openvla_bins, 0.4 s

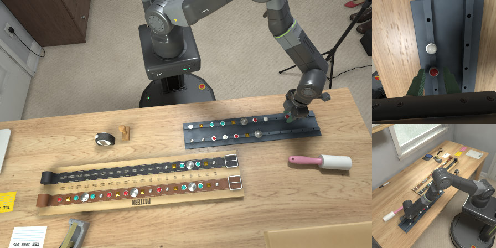R 430 -35 983, 5 43 90, 9 90 -43, 33. Base. Camera 928, -5 -43 -90

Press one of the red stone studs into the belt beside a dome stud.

127 128 129 128 127 128 0 128 128 128
